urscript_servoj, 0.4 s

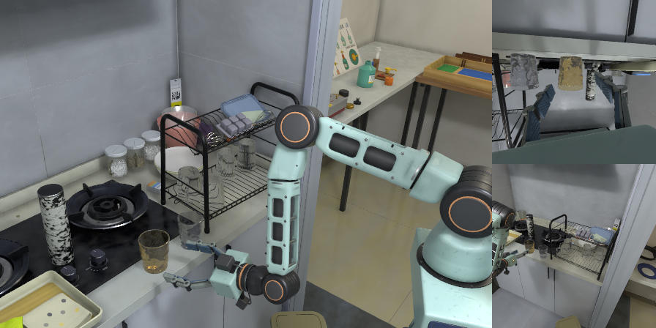R joints 16 75 21 116 9 -91 -36, 633 -40 61, 94 -27 -20, 21 93 -29, 93. Torso joints 436. Base. Camera 270 848 860, 20 -86 -48, -97 -25 4
servoj([0.2835, 1.3081, 0.3632, 2.0292, 0.1590, -1.5867, -0.6220])
rq_move(84)
set_torso([0.436])
set_base([0.000, 0.000, 0.0000])

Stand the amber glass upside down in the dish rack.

servoj([0.3579, 1.4199, 0.4293, 1.8877, 0.0795, -1.5880, -0.4281])
set_base([0.000, 0.000, -0.0001])
